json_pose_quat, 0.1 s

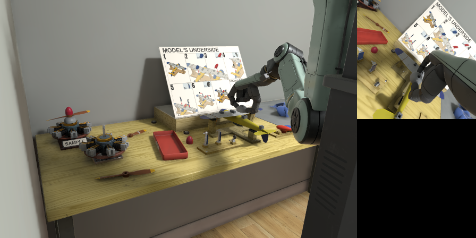R 482 -32 912, 14 0 -99, 89 45 12, 19, tips 22 29 129, 23 82 130, 8 53 77, -14 50 68. Camera -414 446 1196, 92 -23 -31, -24 -97 2
{"arm": {"position": [0.482, -0.032, 0.912], "rotation": [0.058, 0.525, 0.849, 0.036], "gripper": 0.019, "thumb": [0.022, 0.029, 0.129], "index": [0.023, 0.082, 0.130], "middle": [0.008, 0.053, 0.077], "ring": [-0.014, 0.050, 0.068]}}

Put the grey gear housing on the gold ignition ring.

{"arm": {"position": [0.488, 0.018, 0.923], "rotation": [0.077, 0.535, 0.839, 0.066], "gripper": 0.005, "thumb": [0.023, 0.038, 0.126], "index": [0.024, 0.073, 0.127], "ring": [-0.013, 0.050, 0.068]}}
